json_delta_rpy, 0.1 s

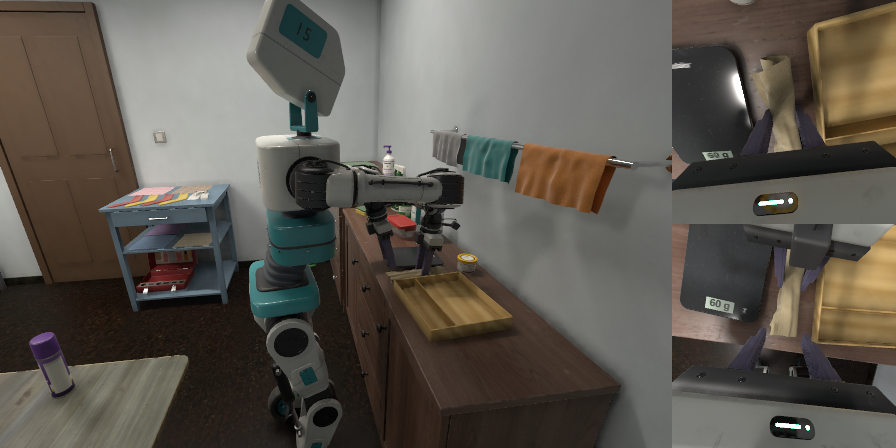R 348 -4 77, 26 -4 -96, -13 -99 0, 65. L 468 -25 15, -10 2 -99, -13 -99 0, 41. Base. Camera -86 -929 588, 24 91 -35, 97 -26 -2

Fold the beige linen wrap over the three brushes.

{"left": {"grip": 0.28}}
